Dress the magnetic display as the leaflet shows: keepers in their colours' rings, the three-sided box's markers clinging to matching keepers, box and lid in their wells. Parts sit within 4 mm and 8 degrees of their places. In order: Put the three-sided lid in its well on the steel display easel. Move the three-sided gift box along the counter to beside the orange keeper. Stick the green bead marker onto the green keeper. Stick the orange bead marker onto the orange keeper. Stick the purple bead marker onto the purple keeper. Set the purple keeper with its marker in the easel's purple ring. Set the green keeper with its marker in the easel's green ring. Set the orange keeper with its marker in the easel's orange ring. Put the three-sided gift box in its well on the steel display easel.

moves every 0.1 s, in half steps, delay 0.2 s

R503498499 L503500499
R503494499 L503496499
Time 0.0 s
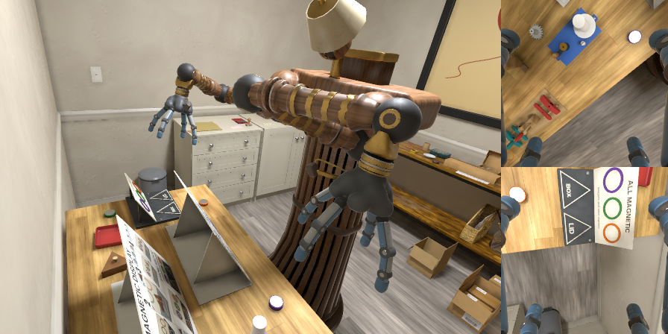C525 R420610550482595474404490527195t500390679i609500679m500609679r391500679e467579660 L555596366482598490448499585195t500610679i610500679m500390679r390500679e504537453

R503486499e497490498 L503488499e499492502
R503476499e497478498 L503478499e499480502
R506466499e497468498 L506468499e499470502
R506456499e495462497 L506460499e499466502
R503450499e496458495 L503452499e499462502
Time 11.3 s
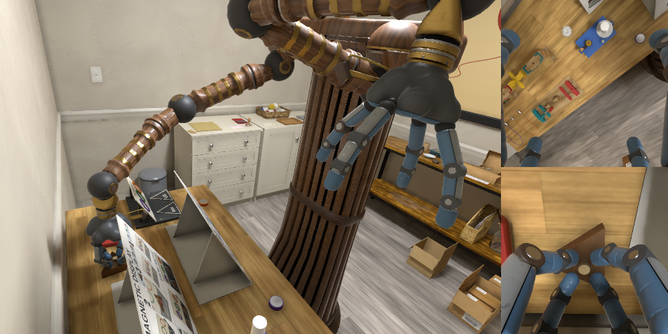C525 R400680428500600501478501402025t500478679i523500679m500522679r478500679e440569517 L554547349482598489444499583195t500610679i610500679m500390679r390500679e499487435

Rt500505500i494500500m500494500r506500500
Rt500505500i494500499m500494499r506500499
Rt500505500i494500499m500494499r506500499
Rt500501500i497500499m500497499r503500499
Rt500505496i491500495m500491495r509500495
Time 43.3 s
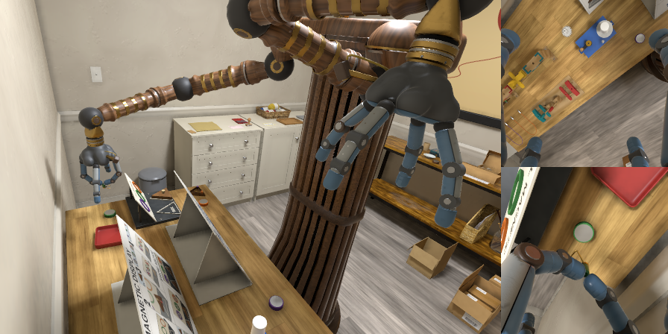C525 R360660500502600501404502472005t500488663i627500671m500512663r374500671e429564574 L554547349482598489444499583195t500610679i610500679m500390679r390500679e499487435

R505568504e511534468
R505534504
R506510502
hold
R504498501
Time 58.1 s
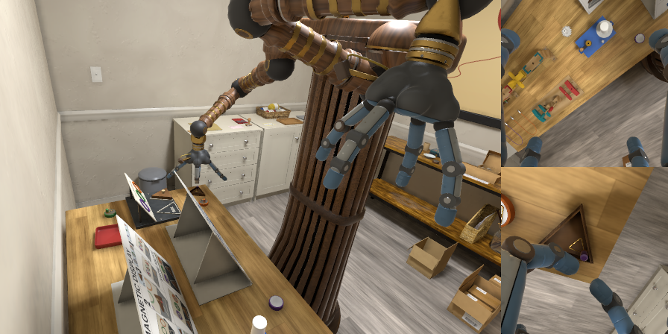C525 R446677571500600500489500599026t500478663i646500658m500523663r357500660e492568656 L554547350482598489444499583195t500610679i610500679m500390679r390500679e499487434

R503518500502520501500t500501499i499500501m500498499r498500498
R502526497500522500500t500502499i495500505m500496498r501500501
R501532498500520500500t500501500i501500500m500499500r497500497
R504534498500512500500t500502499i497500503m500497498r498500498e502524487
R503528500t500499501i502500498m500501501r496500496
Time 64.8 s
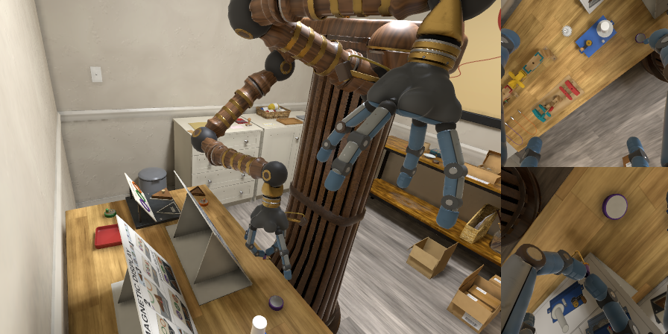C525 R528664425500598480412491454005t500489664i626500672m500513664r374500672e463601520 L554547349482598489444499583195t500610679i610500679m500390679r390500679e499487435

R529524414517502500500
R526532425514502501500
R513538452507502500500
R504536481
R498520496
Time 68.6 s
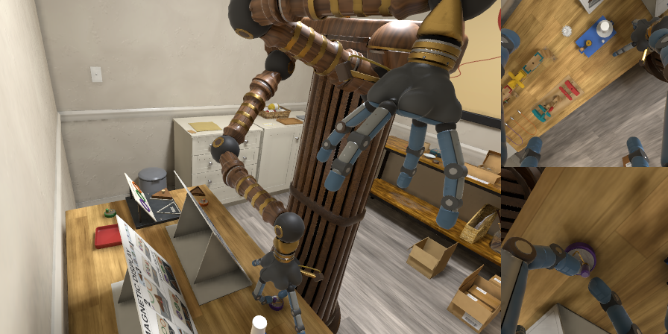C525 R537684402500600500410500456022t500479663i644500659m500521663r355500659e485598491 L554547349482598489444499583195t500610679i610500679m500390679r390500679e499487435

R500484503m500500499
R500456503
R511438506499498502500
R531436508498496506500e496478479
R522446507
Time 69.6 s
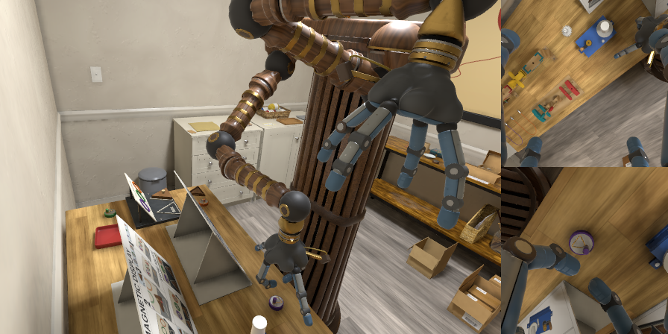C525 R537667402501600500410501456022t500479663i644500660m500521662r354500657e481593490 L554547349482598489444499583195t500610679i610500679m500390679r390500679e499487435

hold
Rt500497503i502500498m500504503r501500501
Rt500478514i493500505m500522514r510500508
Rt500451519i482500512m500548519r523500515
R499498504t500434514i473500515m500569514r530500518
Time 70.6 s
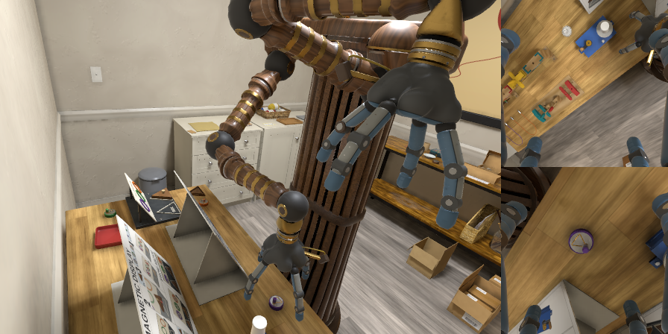C525 R537667402501600500410501456191t500394680i612500678m500605680r389500678e481593490 L554547349482598489444499583195t500610679i610500679m500390679r390500679e499487435

R500498503500496500500t500510499i494500500m500495499r506500500
R502496504499492502500t500513500i489500500m500489500r512500500
R506494505497488500500t500511500i488500500m500489500r512500500
R508492506497484500500t500507500i489500500m500489500r511500500
R510492507497480500500t500505500i489500500m500490500r511500500
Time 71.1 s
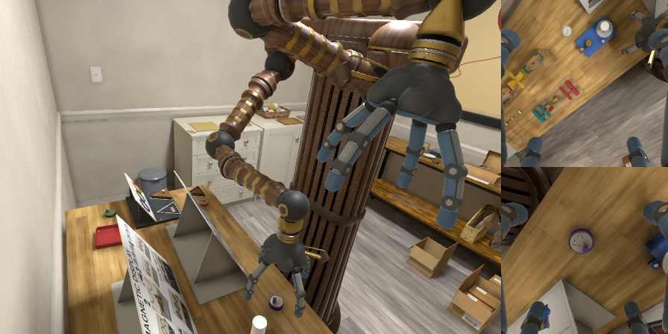C525 R537667402500600500412500453179t500402679i600500679m500601679r400500679e481593490 L554547349482598489444499583195t500610679i610500679m500390679r390500679e499487435

R510490507497476500500t500504500i489500500m500490500r511500500
R510490507498476499500t500505500i489500500m500490500r511500500e490486497
R507492508498474499500t500507500i489500500m500490500r511500500e489486494
R505492506497474500500t500508500i489500500m500490500r512500500e491488496
R506492505499474502500t500508500i489500500m500489500r512500500
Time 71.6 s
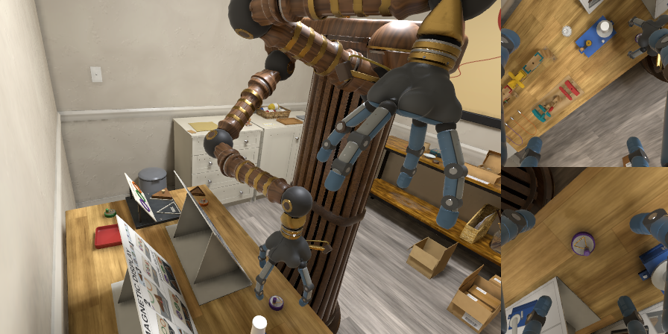C525 R539665403501600498424499436154t500411679i583500679m500585679r417500679e479591489 L554547349482598489444499583195t500610679i610500679m500390679r390500679e499487435

R505494504500474500500t500508500i488500500m500489500r512500500
R505496504500474500500t500508500i488500500m500489500r512500500
R502496504500474500500t500509500i488500500m500488500r512500500
R500496503502474501500t500509500i488500500m500488500r512500500
R499498502502474501500t500510500i488500500m500488500r512500500
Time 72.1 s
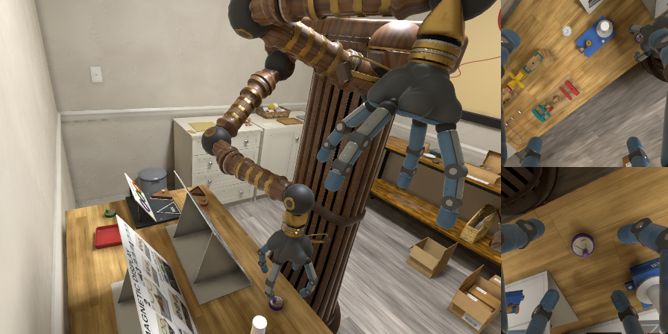C525 R541664403501600497442498418124t500424679i565500679m500568679r435500679e477589488 L554547349482598489444499583195t500610679i610500679m500390679r390500679e499487435

R499498502502474501500t500512500i487500500m500487500r512500500e496482489
R498502503502474501500t500512500i488500500m500487500r511500500
R494504501502474501500t500513500i494500500m500494500r506500500
R493510500502476501500t500513500i496500500m500494500r504500500
R492522501503478500500t500502499i497500499m500496499r503500499
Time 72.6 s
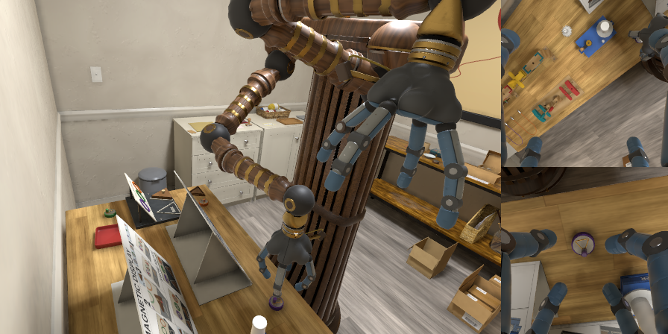C525 R540665403500600499467499406084t500444679i546500679m500548679r453500679e476585486 L554547349482598489444499583195t500610679i610500679m500390679r390500679e499487435

R495532504503482500500t500503499i492500498m500491498r508500498
R498534503500490500500t500505500i499500500m500499500r501500500
R499528502t500505499i497500499m500497499r502500499
R500520503t500501500i504500501m500503501r497500501
R500510503500500500500t500501500e504498495
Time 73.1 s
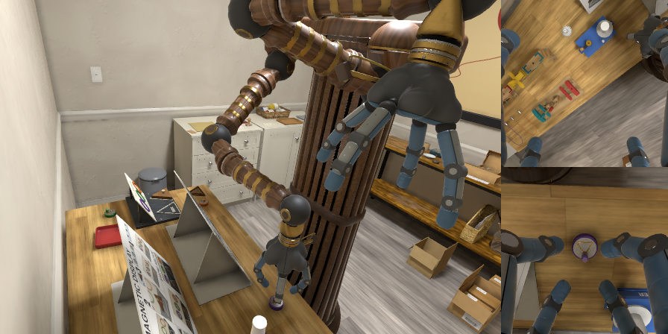C525 R538672403500600501480501402070t500453679i542500678m500543679r458500678e477586486 L554547349482598489444499583195t500610679i610500679m500390679r390500679e499487435

R500504503i503500501r497500501
Rm500501500
hold
hold
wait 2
R499498504
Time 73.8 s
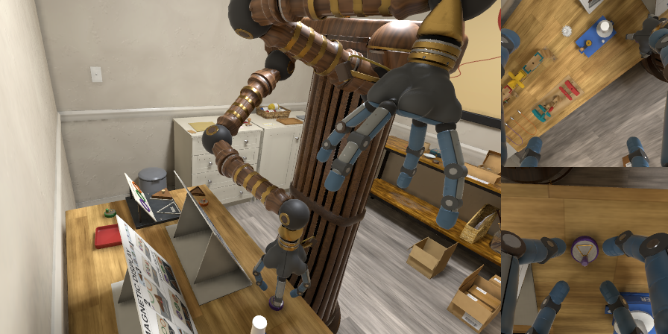C525 R538674403500600501480501402070t500455679i545500679m500545679r455500679e478586486 L554547349482598489444499583195t500610679i610500679m500390679r390500679e499487435

hold
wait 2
R502518501499498502500t500504500i495500500m500495500r505500500
R502538501499496502500
R502544501498496499500t500504500i495500500m500495500r505500500
R500538503498496499500t500501500i497500499m500497499r502500499
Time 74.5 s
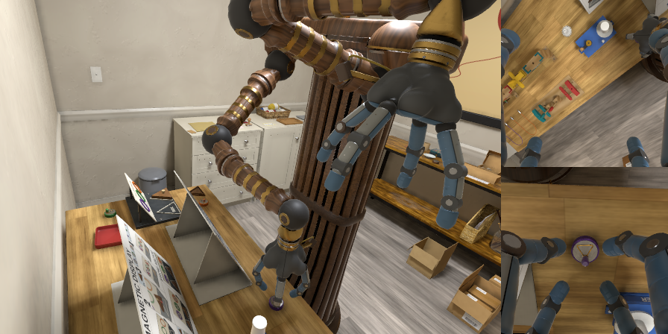C525 R538677403500600501481501402066t500457679i542500679m500543679r458500679e479588486 L554547349482598489444499583195t500610679i610500679m500390679r390500679e499487435

R502532504t500504499i494500498m500494498r506500498
R500526503t500499500i499500500m500499500r501500500e508504496
R500514503t500502499i496500499m500496499r504500499
Rt500501501i502500501m500502501r498500501
Rt500502500i498500500m500498500r502500500
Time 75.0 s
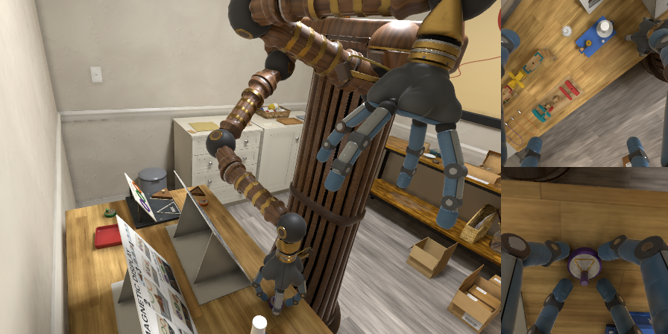C525 R538686403500600500483500401056t500461678i536500678m500537678r463500678e481590486 L554547349482598489444499583195t500610679i610500679m500390679r390500679e499487435

Rt500503499i496500499m500496499r504500499
Rt500502501i499500501m500499501r501500501
Rt500507501i497500501m500497501r505500501
Rt500509501i497500501m500497501r503500501
Rt500505500i495500500m500495500r505500500
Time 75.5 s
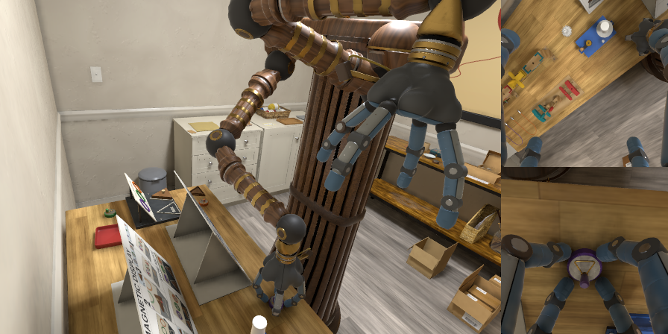C525 R538687403500600500483500401051t500464679i535500679m500535679r465500678e481590486 L554547349482598489444499583195t500610679i610500679m500390679r390500679e499487435

Rt500500499i498500500m500498500r505500500
Rt500504497i494500497m500493497r506500497
Rt500509496i489500495m500488495r510500495
Rt500512496i484500493m500484493r514500493
Rt500510496i485500493m500485493
hold
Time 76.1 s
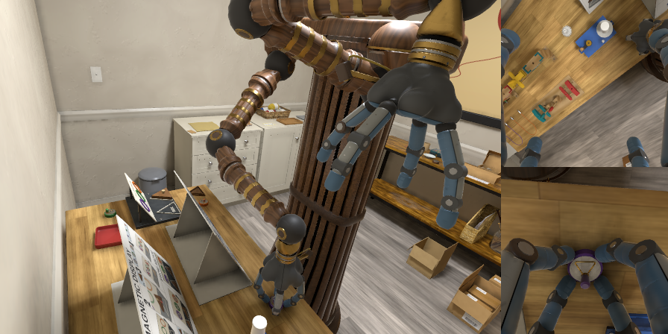C525 R538687403500600500483500401042t500470678i532500679m500532679r470500679e481590486 L554547349482598489444499583195t500610679i610500679m500390679r390500679e499487435

R500498503
hold
hold
R502472501
R505448496
R519442472501496498500
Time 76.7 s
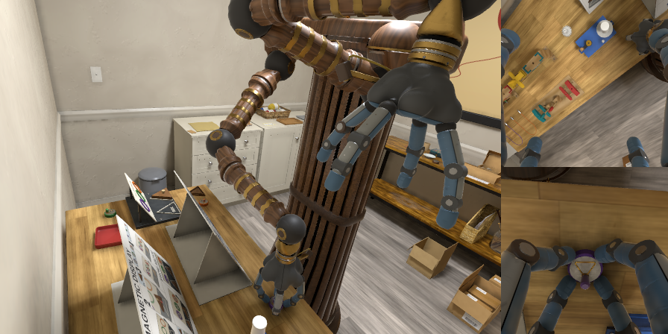C525 R538686403500600500483500401041t500470679i531500679m500531679r470500678e481590486 L554547349482598489444499583195t500610679i610500679m500390679r390500679e499487435

R537450450502492497500
R553464459507496500500e556466442
R554478488510504503500e551476455
R520490530506508502500e503500500
R478496563499508502500e450518540
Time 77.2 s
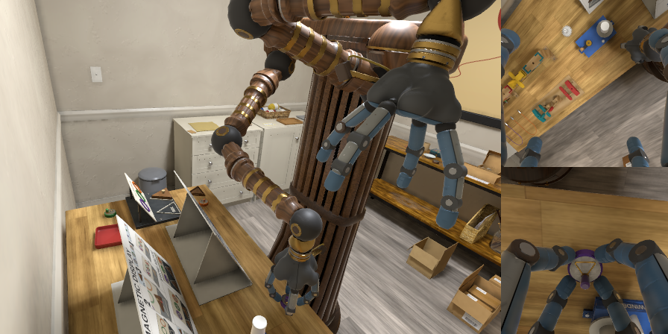C525 R548674395500600505485505401041t500470679i531500679m500531679r470500678e490583475 L554547349482598489444499583195t500610679i610500679m500390679r390500679e499487435

R455500557492504501500
R456502532488498499500
R476502512
R495502504
hold
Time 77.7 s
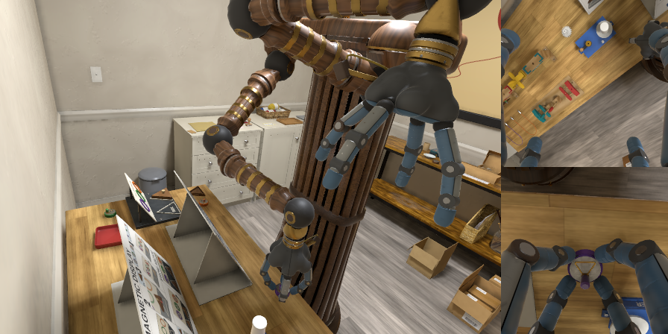C525 R541674405500600500482500402041t500470679i531500679m500531679r470500678e478587486 L553547350482598489444499583195t500610679i610500679m500390679r390500679e499487435

hold
hold
B500494500
B498483500
B496471500
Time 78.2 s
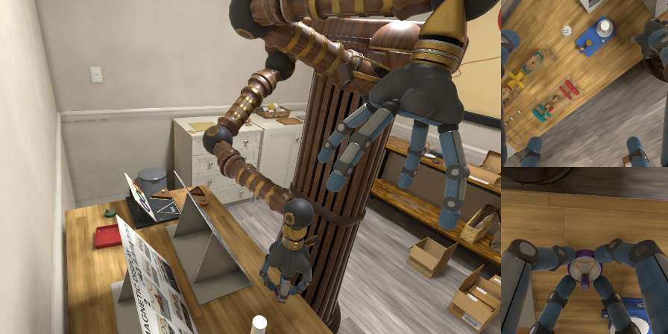C525 R541674405500600501482501402041t500470679i531500679m500531679r470500678e478587486 L554547349482598489444499583195t500610679i610500679m500390679r390500679e498487436

B494460499
R498494509 B493450498
B491443498
B491439499
B490437499
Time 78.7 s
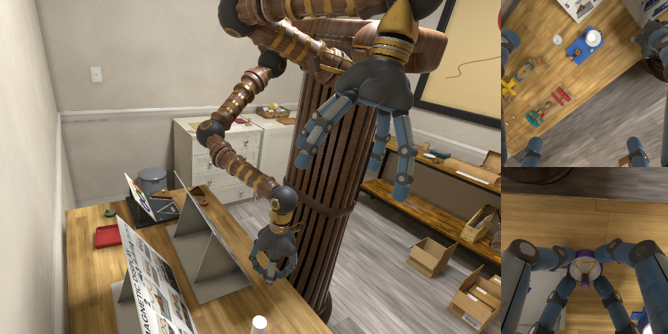C525 R531674423500600500482500402041t500470679i531500679m500531679r470500678e470587502 L544547368482598489445499583195t500610679i610500679m500390679r390500679e491487452

B490437498
B491439498
B492443498
B493449499
B494458499
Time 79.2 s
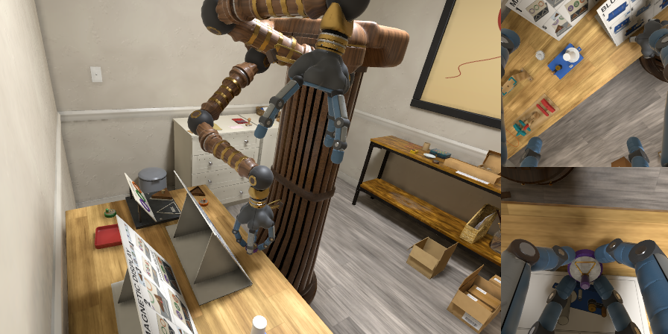C525 R516674454500600500482500402041t500470679i531500679m500531679r470500678e455587533 L529547399482598489445499584195t500610679i610500679m500390679r390500679e476487482

B495468499
B496479499
hold
hold
hold
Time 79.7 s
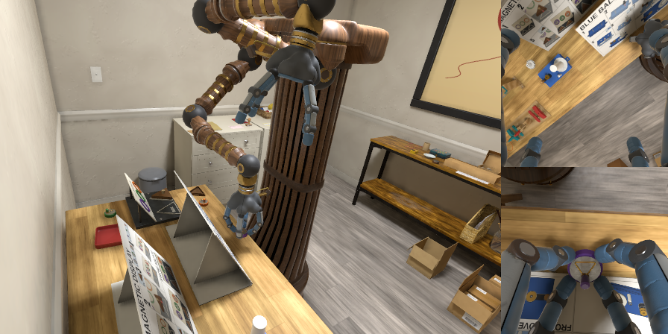C525 R507674472500600500481500402041t500470679i531500679m500531679r470500678e446587553 L520546417482598489445500584195t500610679i610500679m500390679r390500679e466487502

hold
hold
hold
hold
hold
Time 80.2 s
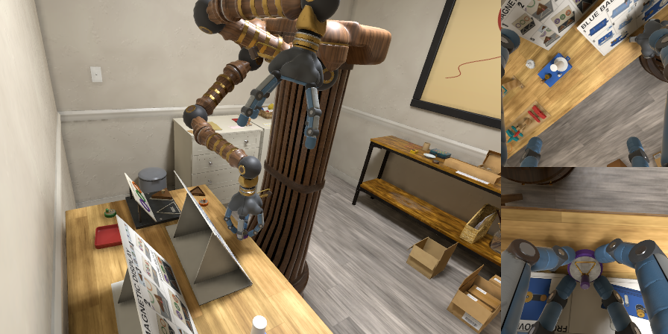C525 R508674470500600501481500402041t500470679i531500679m500531679r470500678e446587552 L521547414482598489445499584195t500610679i610500679m500390679r390500679e466487501

hold
hold
R483488527493500503500
R465478556484500505500e432504560
R450470580475498507500e410494580
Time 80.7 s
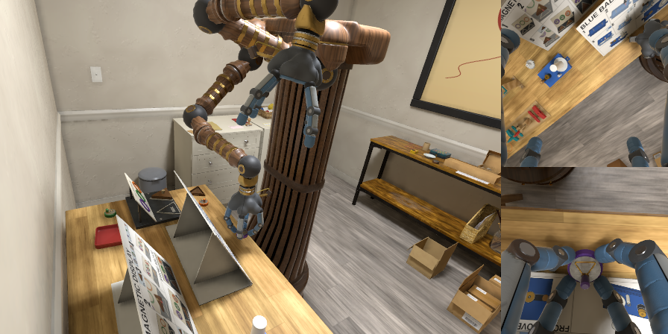C525 R508674471500600500481500402041t500470679i531500679m500531679r470500678e446587553 L521547415482598489445499584195t500610679i610500679m500390679r390500679e466487502

R443466592474498508500e406492595
R437466597473498510500i486499493m501485493e413496607
R434468595475498511500e421494613
R430470593473500513500e426486619
R425472594472500514500e430478624
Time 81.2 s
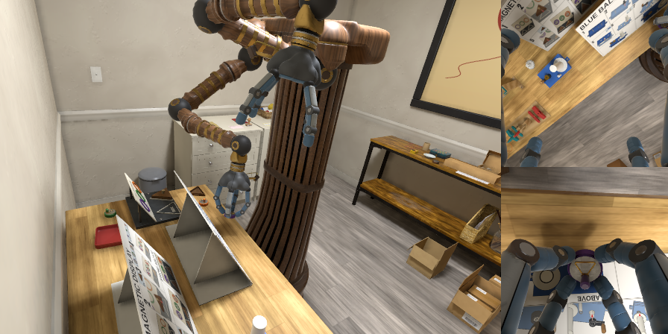C525 R490665495491596473484472405041t500470679i531500678m500531678r470500678e420586583 L520547415482598489445499584195t500610679i610500679m500390679r390500679e466487501

R419474592474500516500e436472629
R412474587474500516500e445464631
R407480581474502518500e453458629
R400488573476502520500e464456625
R393496556479504522500e476460608
